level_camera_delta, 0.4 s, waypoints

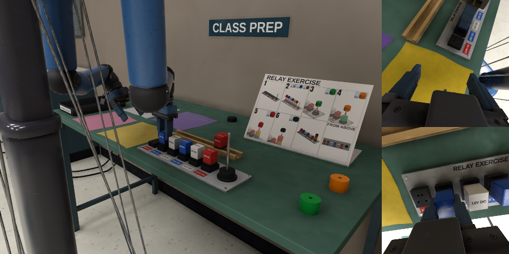R -96 369 1017, 0 100 0, 70 0 -72, 33. L -242 330 1154, 58 74 -34, -51 0 -86, 94. Base. Camera 436, 0 31 95, 100 -1 0

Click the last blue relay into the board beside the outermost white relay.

R500510499500500500467 L500500500 B500500500
